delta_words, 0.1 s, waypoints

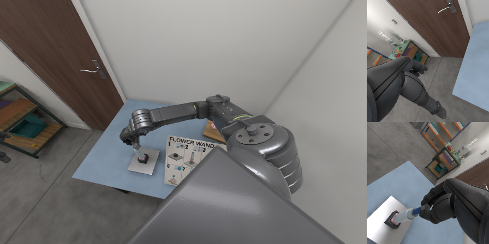R -235 507 278, 1 100 4, -98 0 17, 7, tips 12 28 104, 20 46 105, 6 48 105, -9 36 47, -18 36 43. L -505 316 159, 0 100 0, 70 0 -71, 81, tips 13 10 103, 18 -89 104, 3 -90 105, -11 -90 102, -24 -88 86. Base. Head -44 51. Camera 741, 0 78 62, 100 0 0

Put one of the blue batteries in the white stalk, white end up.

R down 5 close 7t500509497i499496498m500494497r500500500l501499500 L right 0 B500500500 E501500
